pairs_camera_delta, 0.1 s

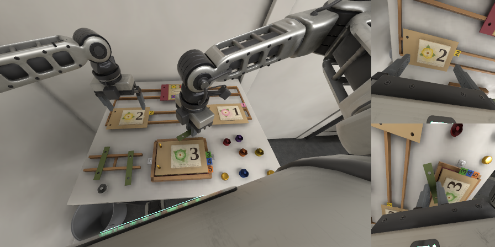R 20 20 408, 0 57 82, 55 68 -48, 17. L -220 -64 464, 0 57 82, 100 -4 3, 110. Base. Head -17 55. Camera 1205, 0 -57 -82

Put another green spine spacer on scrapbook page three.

R: position x=-19 y=+15 z=-10 rotation rx=+0.1 ry=-9.7 rz=-13.9 grip=-8 | L: position x=+0 y=+0 z=+0 | base forward=+0 left=+0 turn_left=+0.0
